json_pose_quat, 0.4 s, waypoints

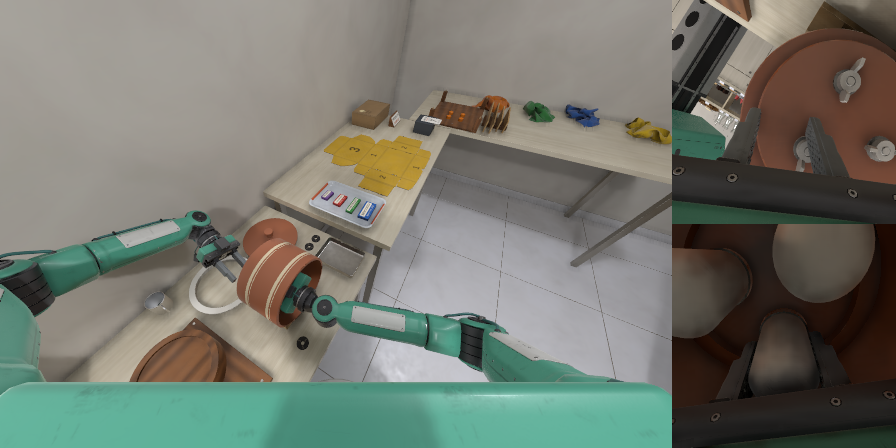R 465 206 167, 51 86 0, -78 47 -41, 49. L 478 295 158, -59 -71 -40, 80 -46 -38, 45. Base. Head 0 48. Camera 134 3 768, 67 0 -75, 0 -100 0
{"right": {"position": [0.465, 0.206, 0.167], "rotation": [0.674, -0.470, 0.529, 0.211], "gripper": 0.049}, "left": {"position": [0.478, 0.295, 0.158], "rotation": [0.123, 0.665, 0.506, -0.536], "gripper": 0.045}, "base": [0.000, 0.000, 0.000], "head": [0.000, 0.838]}

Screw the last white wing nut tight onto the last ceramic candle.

{"right": {"position": [0.464, 0.206, 0.168], "rotation": [0.676, -0.470, 0.526, 0.215], "gripper": 0.039}, "left": {"position": [0.500, 0.282, 0.170], "rotation": [0.072, 0.635, 0.532, -0.555], "gripper": 0.046}}
